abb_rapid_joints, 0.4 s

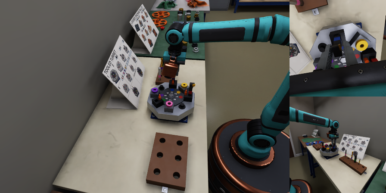R joints 10 -6 104 0 82 -98, 592 -93 977, 0 0 -100, -100 4 0, 27. Camera 557 710 1573, 19 -70 -69, -98 -19 -7
MoveAbsJ [10.0,-5.5,103.7,0.0,81.6,-97.9], vmax, fine, tool0;
g_MoveTo 26.7;

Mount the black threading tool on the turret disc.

MoveAbsJ [10.1,-5.5,100.9,0.0,84.4,-97.5], vmax, fine, tool0;
